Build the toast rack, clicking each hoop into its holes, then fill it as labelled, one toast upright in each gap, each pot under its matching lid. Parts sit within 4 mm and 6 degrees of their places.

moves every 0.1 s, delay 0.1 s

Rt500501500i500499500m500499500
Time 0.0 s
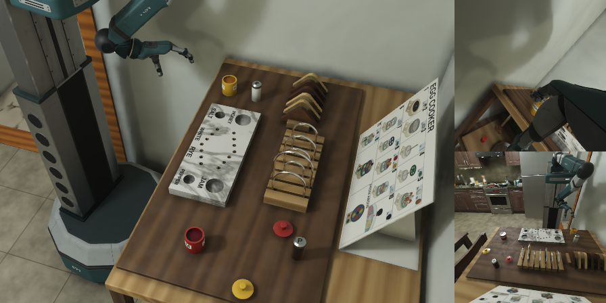C547 R451747573546588510588453508096t515488623i521606624m504606625e464651571

R503497499498500501500t500512501i500488501m500488500
R508493497495499502500t500511501i500487501
R518485495489497505500t500514501i500487501m500488500
R529476492483494508500t500513500i500488500m500488500
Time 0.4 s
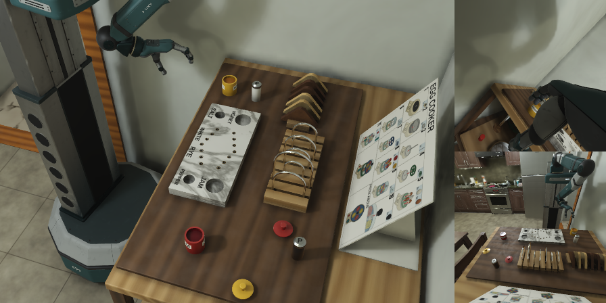C547 R455744572543590504589457514079t515500624i521592626m504595625e466642570

R536469489479492511500t500513500i500489500m500488500
R539467487478490512500t500512500i500490500m500488500
R540466485478489513500t500511500i500489500m500488500
R538466483479487514500t500510500i500488500m500488500
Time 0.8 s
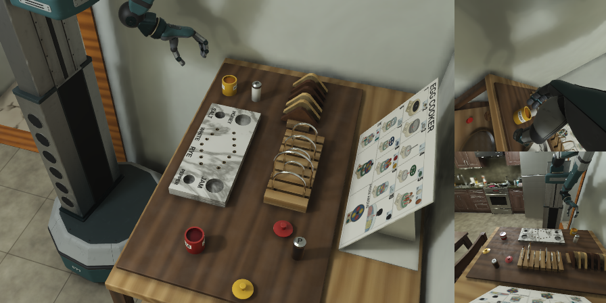C547 R471731566529593479591480537050t515515625i521579626m504580625e462604565

R536465480480487514500t500509500i500487500m500488500
R533465476481486514500t500509500m500488500
R530465473482485515500t500510500i500494500m500495500
R528466471483484516500t500503500i500496500m500495500
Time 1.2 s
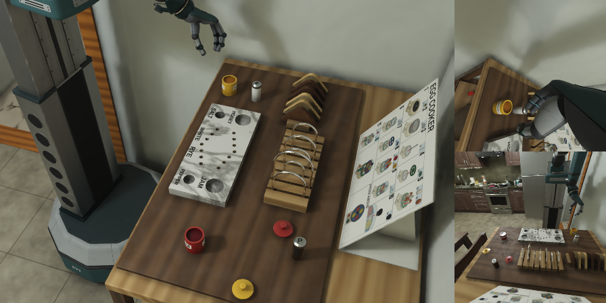C547 R483718557518590460584507554028t515524625i521567626m504567626e451582560

R528466470484483516500t500504500
R527466469486482516500t500503499i500496499m500497499
R527466469488482516500t501510498i500493498m500496499
R527466468490481516500t500502500i500500499m500499500
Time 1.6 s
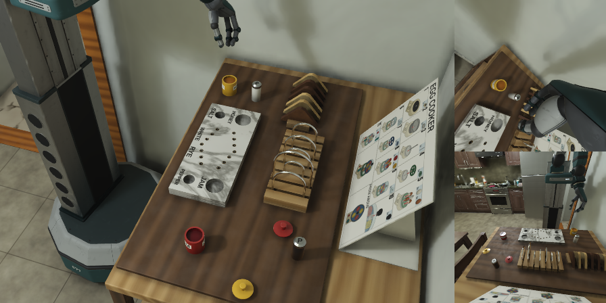C547 R496702543510581443559541569016t515531624i521561625m504563625e437567554

R526466468491480516500i500502500m500501500
R526467468493480517500i500504501
R522465468495479517500m500501500
R516463469497479516500t500499500
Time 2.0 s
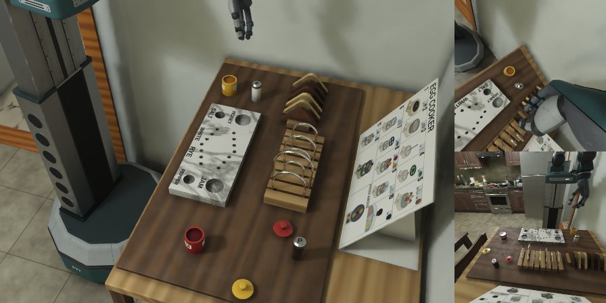C547 R507687529510577437524559577018t515531624i521563625m504564625e436567550

R507460472498480515500
R498459476500480514500
R494465482501484511500
R494476488501489508500
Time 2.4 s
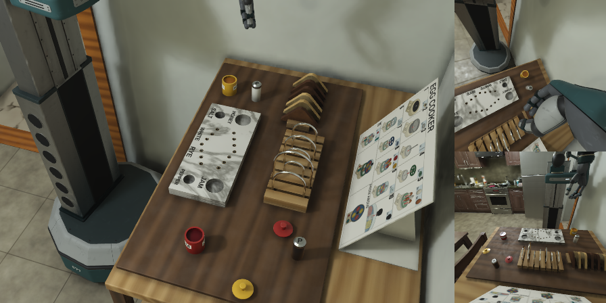C547 R509671520512579439493562578018t515530624i521564625m504564625e435566547

R497487493501494504500
hold
hold
R499500501
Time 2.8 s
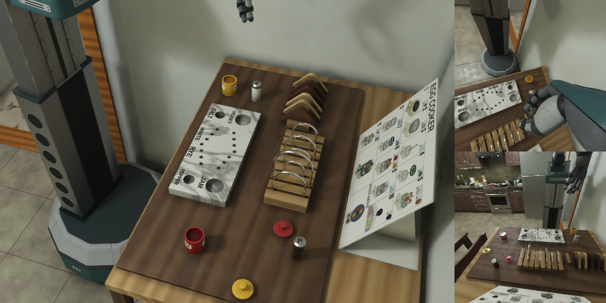C547 R508667518513580441484560578018t515530624i521564625m504564625e433566546

hold
hold
R500503500e501504500
R500508500e501509500
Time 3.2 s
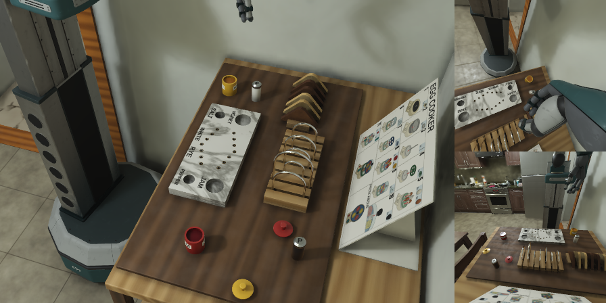C547 R508667518513580441484560578018t515530624i521564625m504564625e433566546

R500514500e501514500
R500518500e501518500
R500522500e501521500
R500526500e502523499
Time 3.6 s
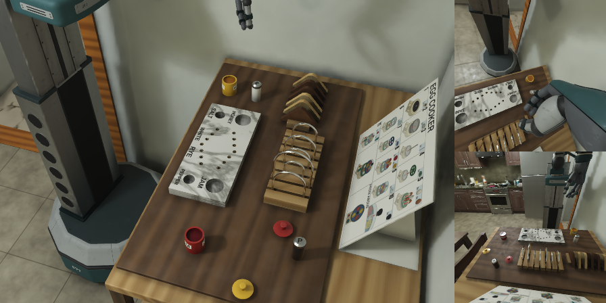C547 R508675518513580441484560578018t515530624i521564625m504564625e434573546

R500526500e502523499
R500522500e501522500
R499520500e500521500
R499520500e500521500
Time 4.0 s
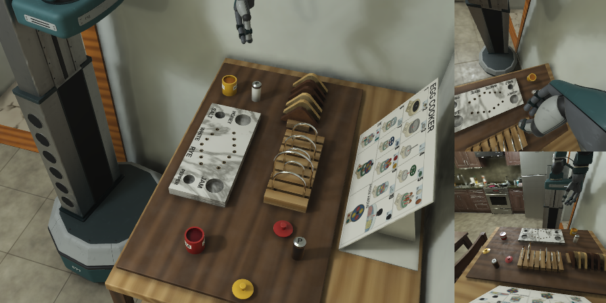C547 R508685518513580441484560578018t515530624i521564625m504564625e434583546

R500522499e501522500
R500521499e501522500
R500521500e500522500
R500521500e500522500
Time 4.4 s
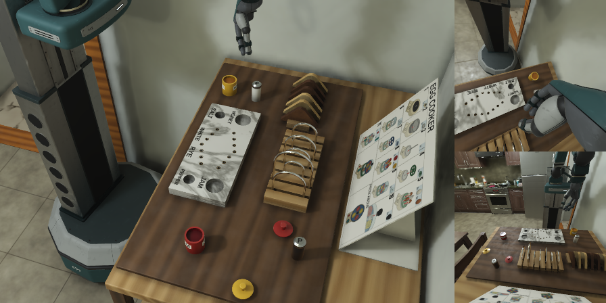C547 R508693518513580441484560578018t515530624i521564625m504564625e434590546

R500522500e501522500
R500520500e500521500
R500520500e500521500
R500520500e500521500
